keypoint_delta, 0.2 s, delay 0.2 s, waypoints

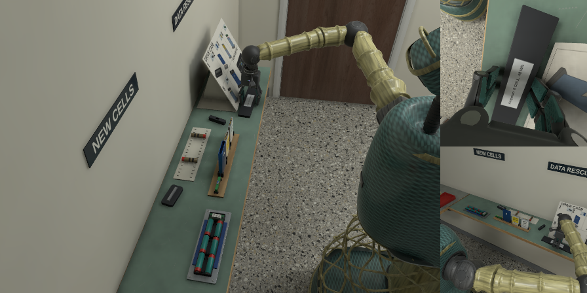R 120 1110 1579, 0 100 -1, -97 1 25, 65. Base. Camera 1981, -1 67 75, 100 2 0

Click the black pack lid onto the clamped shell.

R500500500480500505519500494 B500500500
